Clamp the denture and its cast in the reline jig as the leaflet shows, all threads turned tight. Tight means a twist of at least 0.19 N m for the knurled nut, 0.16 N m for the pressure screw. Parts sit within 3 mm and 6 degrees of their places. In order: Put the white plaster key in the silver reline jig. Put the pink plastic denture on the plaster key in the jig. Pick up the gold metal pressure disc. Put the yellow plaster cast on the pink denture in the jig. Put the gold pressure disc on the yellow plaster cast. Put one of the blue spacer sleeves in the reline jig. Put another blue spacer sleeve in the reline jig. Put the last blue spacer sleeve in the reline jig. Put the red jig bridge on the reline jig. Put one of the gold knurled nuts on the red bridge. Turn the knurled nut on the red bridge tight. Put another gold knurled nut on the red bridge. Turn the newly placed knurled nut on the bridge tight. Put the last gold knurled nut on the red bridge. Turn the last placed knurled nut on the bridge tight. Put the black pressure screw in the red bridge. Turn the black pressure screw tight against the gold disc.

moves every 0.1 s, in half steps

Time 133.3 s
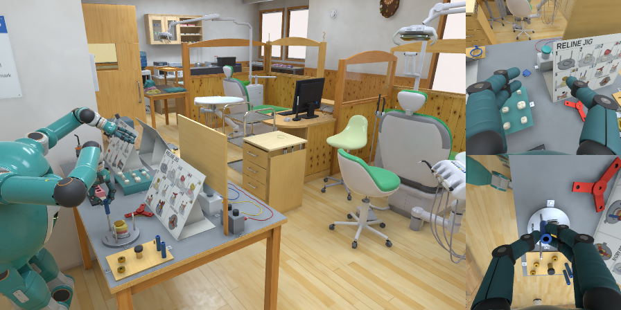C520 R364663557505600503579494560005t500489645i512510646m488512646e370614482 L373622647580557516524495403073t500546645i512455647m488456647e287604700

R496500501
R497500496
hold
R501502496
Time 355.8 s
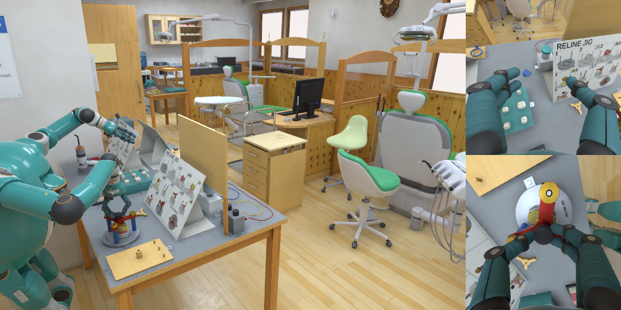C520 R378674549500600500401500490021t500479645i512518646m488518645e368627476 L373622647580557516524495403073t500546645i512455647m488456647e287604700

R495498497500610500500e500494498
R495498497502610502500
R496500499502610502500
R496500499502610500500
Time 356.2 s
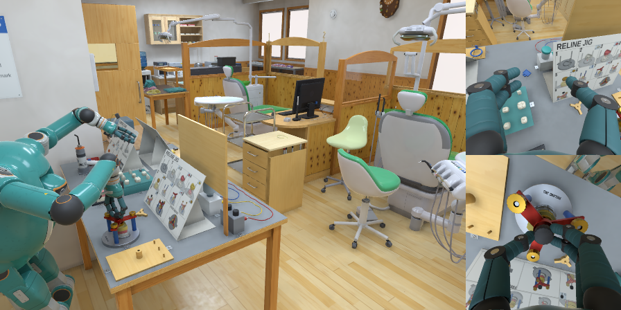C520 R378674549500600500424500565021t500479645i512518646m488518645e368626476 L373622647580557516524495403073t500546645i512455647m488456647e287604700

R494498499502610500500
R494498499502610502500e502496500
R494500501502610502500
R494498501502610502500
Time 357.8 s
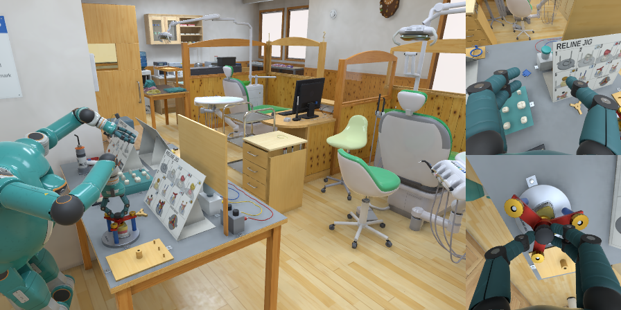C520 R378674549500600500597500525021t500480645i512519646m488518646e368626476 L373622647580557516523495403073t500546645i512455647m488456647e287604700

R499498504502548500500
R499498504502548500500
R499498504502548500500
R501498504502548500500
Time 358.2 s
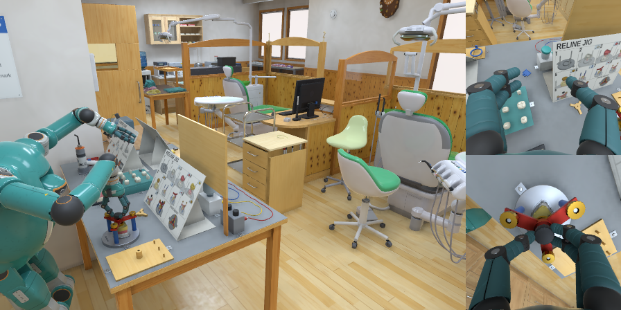C520 R378674549500600500599500489021t500480645i512519646m488518646e368627476 L373622647580557516523495403073t500546645i512455647m488456647e287604700

R501498504500548500500
R501498504500550500500
R501498504502550500500e500494500
R500498502502548500500
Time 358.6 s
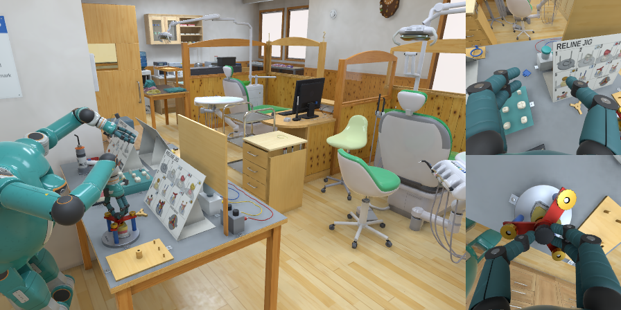C520 R378674549500600499591500459021t500480645i512519646m488518646e368627476 L373622647580557516524495403073t500546645i512455647m488456647e287604700

R500498502502548500500i500481492m500483493
R500498502502550500500
R502498502502550500500
R502498502500548500500
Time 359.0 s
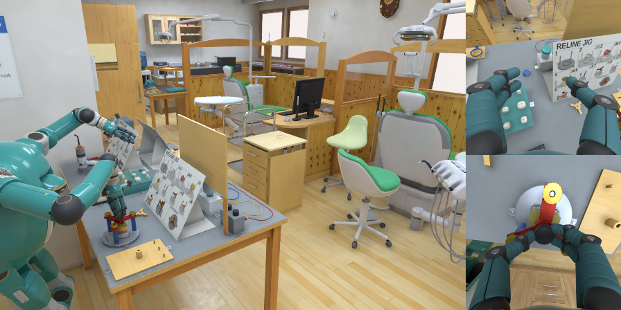C520 R378674549500600500567500426021t500480645i512519646m488518646e368627476 L373622647580557516524495403073t500546645i512455647m488456647e287604700

R502498502500548500500
R502498502502548500500
R502498500502546500500
R502498500500536500500
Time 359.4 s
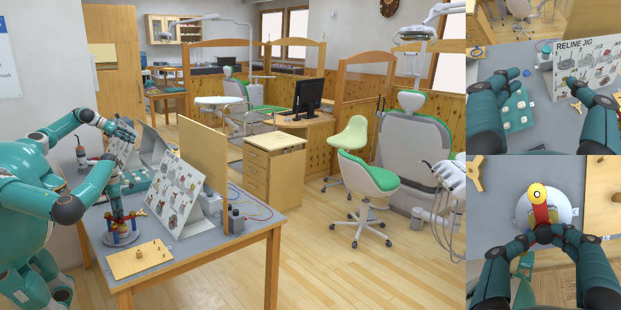C520 R378674549500600500542500409021t500480645i512518646m488519646e368627476 L373622647580557516523495403073t500546645i512455647m488456647e287604700

R500500500500524500500
R500500500500492500500
hold
hold
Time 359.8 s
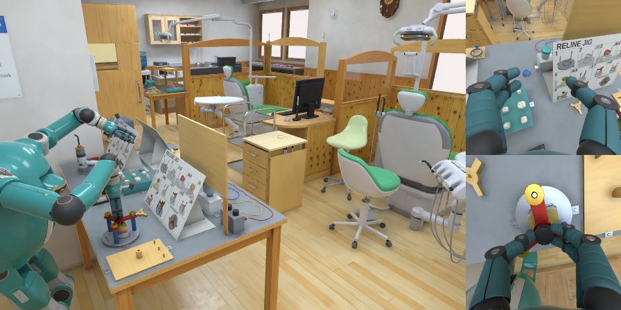C520 R378674549500600500536500407021t500480645i512518646m488519646e368627476 L373622647580557516523495403073t500546645i512455647m488456647e287604700

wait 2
Rt500515494i500489496m500489496
Rt500503499i500498499m500498499
Rt500499500i500501500m500501500
Rt500498500i500502500m500502500
Rt500497500i500503500m500503500
Rt500494500i500507500m500506500
Rt500491500i500509500m500508500
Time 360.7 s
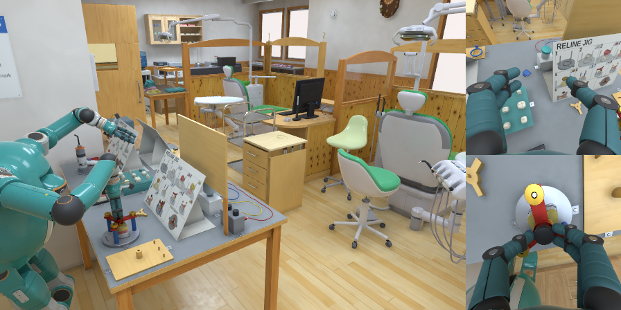C520 R378674549500600500536500407029t500476645i512522646m488523646e368627476 L373622647580557516523495403073t500546645i512455647m488456647e287604700

Rt500494500i500507500m500506500
hold
Ri500501500
R500490500
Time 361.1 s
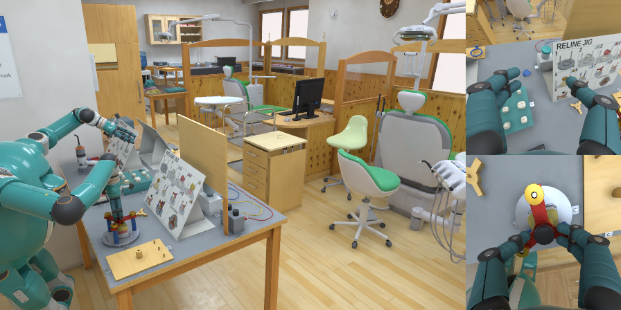C520 R378674549500600500536500407041t500470645i512529646m488529646e368627476 L373622647580557516523495403073t500546645i512455647m488456647e287604700

R500468500
R504438497503498493500e499446494
R515408493507494480500e491424483
R526390489510488464500e483428473
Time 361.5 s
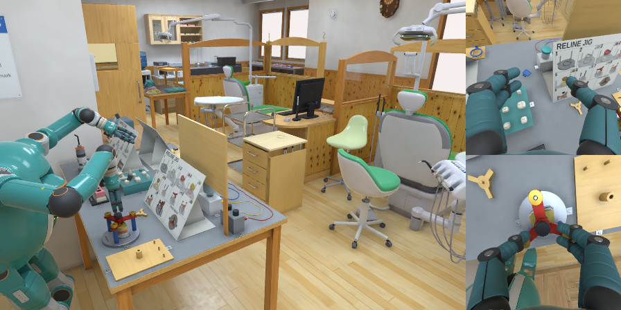C520 R380662549507600502538500408041t500470645i512529646m488529646e368617475 L373622647580557516524495403073t500546645i512455647m488456647e287604700

R541390482513482447500
R551398478514478434500
R555396478513476426500
R553404480509478427500
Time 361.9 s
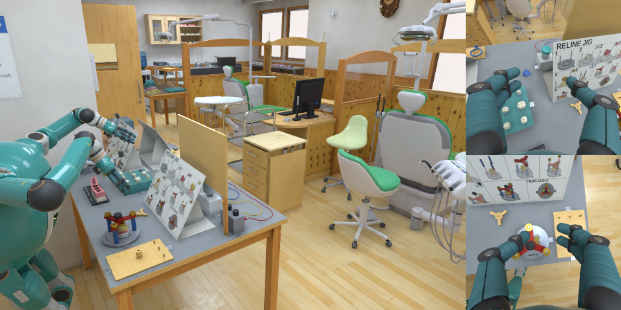C520 R391638545550585516549488414041t500470645i512529646m488529646e360607464 L373622647580557516523495403073t500546645i512455647m488456647e287604700

R546420483507484438500
R536438487505488452500
R525456491504492465500
R515476493502496479500
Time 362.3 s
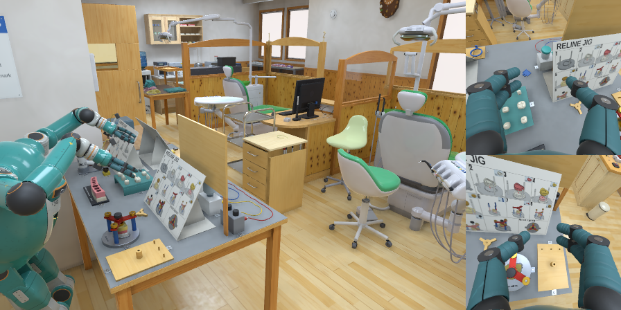C520 R400623542576560525549472418041t500470645i512529646m488529646e353605455 L373622647580557516523495403073t500546645i512455647m488456647e287604700

R506490497501498492500
R502498500500500498500
hold
R500500500
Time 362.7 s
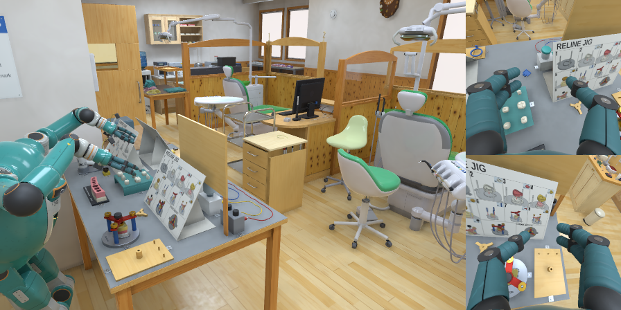C520 R401622542578557525549470418041t500470645i512529646m488529646e352605454 L373622647580557516524495403073t500546645i512455647m488456647e287604700

hold
hold
hold
hold
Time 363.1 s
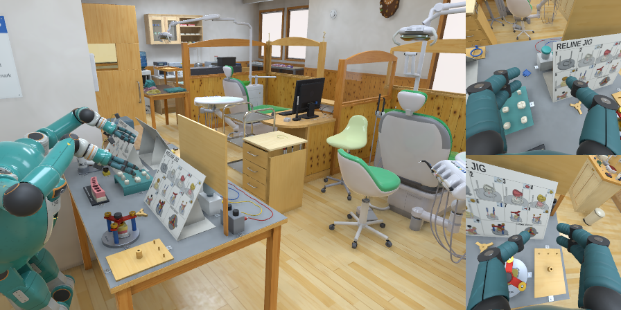C520 R401622542578557525549470418041t500470645i512529646m488529646e352605454 L373622647580557516523495403073t500546645i512455647m488456647e287604700

hold
hold
hold
hold
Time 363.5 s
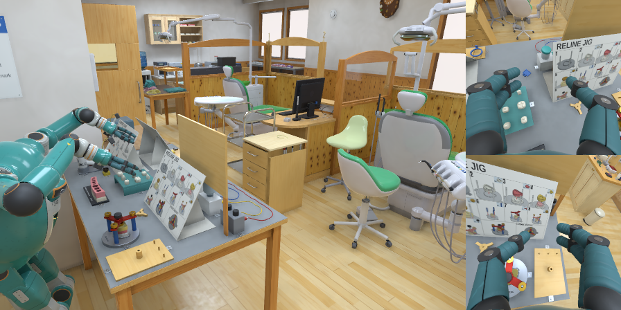C520 R401622542578557525549470418041t500470645i512529646m488529646e352605454 L373622647580557516523495403073t500546645i512455647m488456647e287604700

done
